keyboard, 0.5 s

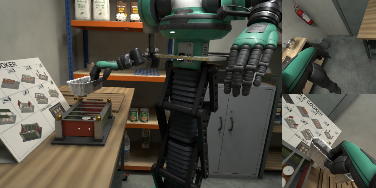R -202 168 851, -49 87 5, -87 -49 -1, 0, tips 17 43 123, 22 53 125, 5 49 125, -12 46 121, -28 49 110. L 219 76 419, 1 100 0, 66 0 75, 96, tips 15 12 123, 21 -106 124, 4 -106 125, -13 -107 122, -28 -104 102. Base. Camera 1191, 1 24 97, 100 -3 0

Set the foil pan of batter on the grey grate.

R> d29 f3 s83 i1 q9
